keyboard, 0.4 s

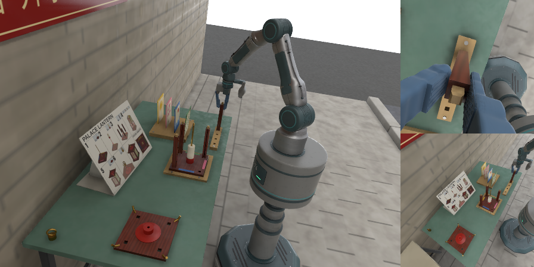R 230 800 1671, 0 100 1, 98 0 -19, 21. Base. Camera 985, 6 51 86, 99 -11 0

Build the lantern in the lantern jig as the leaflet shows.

> r9 x21
